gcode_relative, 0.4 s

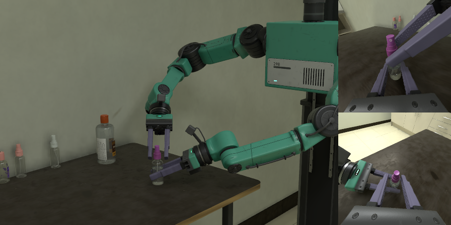R 526 -220 90, 56 53 -63, 69 -72 1, 36. L 536 -227 31, 62 -68 -39, -73 -68 0, 32. Camera 1397 722 523, -68 -70 -23, -71 70 -2

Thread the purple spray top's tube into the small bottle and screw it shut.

T1 G91 G1 X1.9 Y-0.6 Z0.3 A-18.3 B16.3 C12.0 S35.8
T2 G91 G1 X-0.1 Y-0.1 Z0.0 A0.0 B0.0 C0.0 S24.4
